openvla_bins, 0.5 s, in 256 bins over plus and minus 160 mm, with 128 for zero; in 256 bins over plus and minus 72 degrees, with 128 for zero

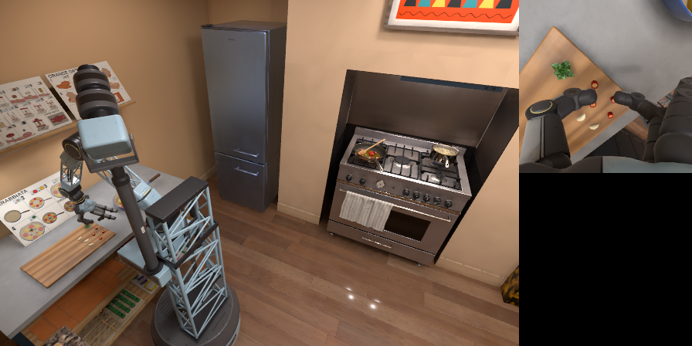R -1037 307 1680, 16 78 61, 95 -29 12, 26, tips 0 -26 158, 30 122 159, 0 23 160, -30 119 162. Base. Camera 1288, 0 -82 -57

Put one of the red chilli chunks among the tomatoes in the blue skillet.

123 136 121 128 126 127 42 128 128 128 128 128 128 128 128 128 128 130 126 128 128 128
